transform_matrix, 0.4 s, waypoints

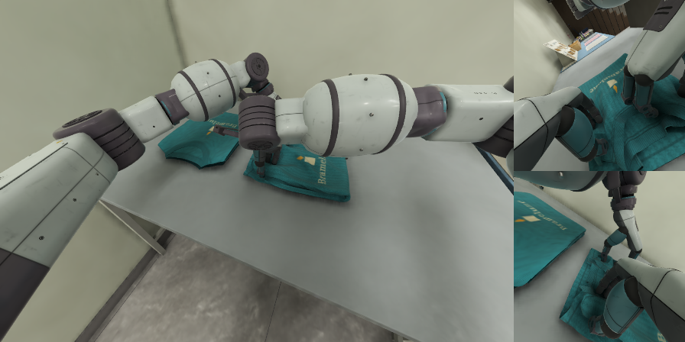R 672 -13 825, 0 0 -100, 93 -37 0, 50, tips 21 23 153, 30 94 155, 6 94 155. L 819 -65 831, 0 0 -100, 26 96 0, 35, tips 22 -35 153, 30 -91 154, 6 -89 154. Base. Head 2 46. Camera 260 3 1223, 70 3 -72, 4 -100 0
right matrix: 0.374 0.928 0.003 0.672 0.928 -0.374 0.001 -0.013 0.002 0.002 -1.000 0.825; gripper: 0.050; thumb: 0.021 0.023 0.153; index: 0.030 0.094 0.155; middle: 0.006 0.094 0.155
left matrix: -0.965 0.262 -0.002 0.819 0.262 0.965 -0.001 -0.065 0.002 -0.002 -1.000 0.831; gripper: 0.035; thumb: 0.022 -0.035 0.153; index: 0.030 -0.091 0.154; middle: 0.006 -0.089 0.154
base: 0.000 0.000 0.000
head: 0.039 0.800

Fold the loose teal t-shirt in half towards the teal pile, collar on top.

right matrix: 0.373 0.928 0.000 0.667 0.928 -0.373 0.003 -0.011 0.003 -0.001 -1.000 0.825; gripper: 0.051; index: 0.030 0.093 0.155; middle: 0.006 0.093 0.154
left matrix: -0.965 0.262 -0.003 0.821 0.262 0.965 0.000 -0.060 0.002 -0.001 -1.000 0.831; thumb: 0.022 -0.036 0.153
base: 0.000 0.000 0.001
